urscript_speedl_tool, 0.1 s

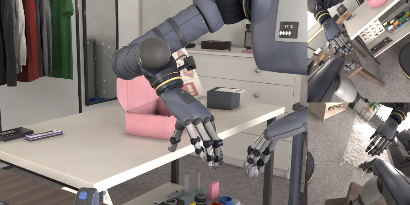R 83 288 865, -1 100 2, 73 2 -69, 96, tips 15 -12 123, 21 106 124, 4 106 125, -12 107 122, -27 101 104. L 235 283 731, 0 100 0, 77 0 -63, 96, tips 15 12 123, 21 -106 124, 4 -106 126, -13 -106 122, -28 -104 102. Base. Camera 413, 0 21 98, 100 0 0

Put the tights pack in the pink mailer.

speedl(in_tool([0.000, 0.000, 0.000, 0.00, 0.00, 0.00]), a=5) # right
rq_move(0) # right
set_thumb([0.000, 0.000, 0.000]) # right
set_index([0.000, 0.000, 0.000]) # right
set_middle([0.000, 0.000, 0.000]) # right
set_ring([0.000, 0.000, 0.000]) # right
set_little([0.000, 0.000, 0.000]) # right
speedl(in_tool([0.000, 0.000, 0.000, 0.00, 0.00, 0.00]), a=5) # left
rq_move(0) # left
set_thumb([0.000, 0.000, 0.000]) # left
set_index([0.000, 0.000, 0.000]) # left
set_middle([0.000, 0.000, 0.000]) # left
set_ring([0.000, 0.000, 0.000]) # left
set_little([0.000, 0.000, 0.000]) # left
set_base([0.231, 0.000, 0.01])
